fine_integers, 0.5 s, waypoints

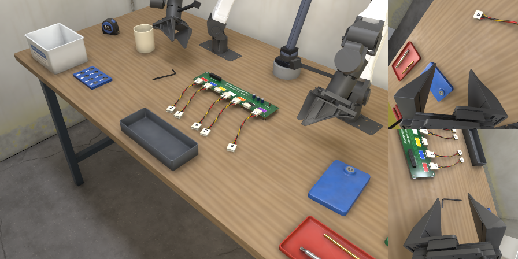R 279 -278 119, 57 54 -62, 76 -6 65, 63. L 319 305 125, 58 0 -82, -64 -62 -45, 75. Camera 1008 736 723, -47 -61 -63, -78 63 -3
27862,-27775,11887,17809,20916,13194,6305,31927,30507,12510,-24892,12022,-7898,7500

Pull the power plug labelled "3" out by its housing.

28409,-24601,11183,14031,25066,10451,5305,31927,30508,12510,-24891,12022,-7898,7500
